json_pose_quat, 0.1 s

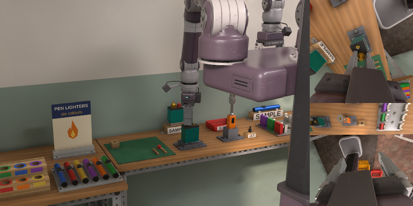R 294 -252 1126, 0 0 -100, 0 -100 0, 94. L 444 4 906, 0 0 -100, -73 69 0, 24. Base. Camera -730 900 1408, 81 -51 -28, -54 -84 0
{"right": {"position": [0.294, -0.252, 1.126], "rotation": [0.000, -1.000, 0.000, 0.001], "gripper": 0.094}, "left": {"position": [0.444, 0.004, 0.906], "rotation": [0.000, -0.397, 0.918, 0.000], "gripper": 0.024}, "base": [0.000, 0.000, 0.000]}

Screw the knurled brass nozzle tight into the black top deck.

{"right": {"rotation": [0.000, -1.000, 0.000, 0.002]}, "left": {"rotation": [0.000, -0.335, 0.942, 0.001], "gripper": 0.012}}
